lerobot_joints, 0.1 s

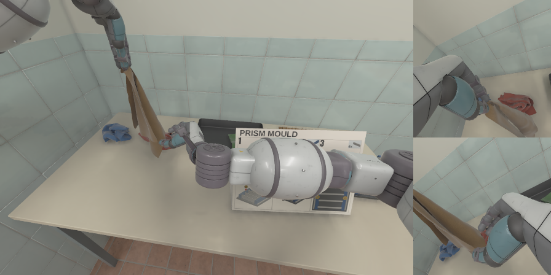R joints 95 31 -88 128 5 -67 151, 632 182 223, 28 86 -42, 95 -31 0, 40, tips 21 28 153, 30 88 155, 6 89 155. L joints 123 57 -68 113 64 -107 71, 702 304 450, 4 2 -100, -89 -44 -5, 0, tips 21 -46 154, 30 -65 155, 6 -61 155. Torso joints 460. Base. Head 6 40. Camera 211 8 588, 76 7 -64, 10 -100 0
{"right_j1.pos": 95.5, "right_j2.pos": 30.6, "right_j3.pos": -87.9, "right_j4.pos": 127.7, "right_j5.pos": 5.3, "right_j6.pos": -67.0, "right_j7.pos": 151.1, "right_grip.pos": 33, "right_thumb_x.pos": 21.2, "right_thumb_y.pos": 28.1, "right_thumb_z.pos": 153.5, "right_index_x.pos": 30.1, "right_index_y.pos": 88.1, "right_index_z.pos": 154.6, "right_middle_x.pos": 6.2, "right_middle_y.pos": 88.5, "right_middle_z.pos": 154.7, "left_j1.pos": 122.7, "left_j2.pos": 56.9, "left_j3.pos": -67.7, "left_j4.pos": 112.7, "left_j5.pos": 64.2, "left_j6.pos": -106.5, "left_j7.pos": 71.2, "left_grip.pos": 0, "left_thumb_x.pos": 20.8, "left_thumb_y.pos": -46.3, "left_thumb_z.pos": 153.7, "left_index_x.pos": 30.5, "left_index_y.pos": -64.7, "left_index_z.pos": 154.6, "left_middle_x.pos": 6.3, "left_middle_y.pos": -61.1, "left_middle_z.pos": 154.6, "t1.pos": 460.3, "forward.pos": 0.0, "left.pos": 0.0, "turn_left.pos": 0.0, "pan.pos": 5.6, "tilt.pos": 40.1}

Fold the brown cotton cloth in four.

{"right_j1.pos": 92.1, "right_j2.pos": 28.9, "right_j3.pos": -86.0, "right_j4.pos": 125.5, "right_j5.pos": 4.0, "right_j6.pos": -66.4, "right_j7.pos": 148.9, "right_grip.pos": 33, "right_thumb_x.pos": 21.3, "right_thumb_y.pos": 28.0, "right_thumb_z.pos": 153.5, "right_index_x.pos": 30.1, "right_index_y.pos": 87.5, "right_index_z.pos": 154.6, "right_middle_x.pos": 6.2, "right_middle_y.pos": 87.7, "right_middle_z.pos": 154.6, "left_j1.pos": 122.6, "left_j2.pos": 56.9, "left_j3.pos": -67.7, "left_j4.pos": 112.7, "left_j5.pos": 64.2, "left_j6.pos": -106.5, "left_j7.pos": 71.3, "left_grip.pos": 0, "left_thumb_x.pos": 24.4, "left_thumb_y.pos": -76.3, "left_thumb_z.pos": 141.9, "left_index_x.pos": 28.9, "left_index_y.pos": -47.1, "left_index_z.pos": 146.8, "left_middle_x.pos": 6.8, "left_middle_y.pos": -52.3, "left_middle_z.pos": 150.0, "t1.pos": 461.0, "forward.pos": 0.1, "left.pos": 0.0, "turn_left.pos": 0.0, "pan.pos": 5.6, "tilt.pos": 40.1}
